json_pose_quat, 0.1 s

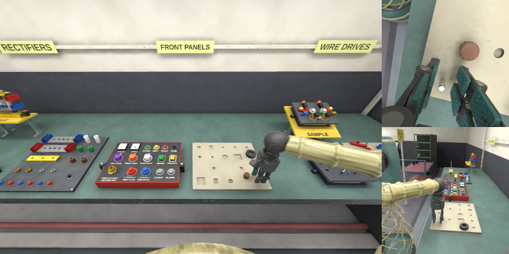R 467 -429 854, 0 0 -100, 98 -21 0, 30. Base. Head -12 38. Camera 122 -19 1485, 77 -16 -61, -21 -98 0
{"arm": {"position": [0.467, -0.429, 0.854], "rotation": [0.001, 0.778, 0.628, 0.002], "gripper": 0.030}, "base": [0.000, 0.000, 0.000], "head": [-0.209, 0.668]}

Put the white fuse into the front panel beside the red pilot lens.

{"arm": {"position": [0.467, -0.428, 0.855], "gripper": 0.008}, "head": [-0.208, 0.668]}
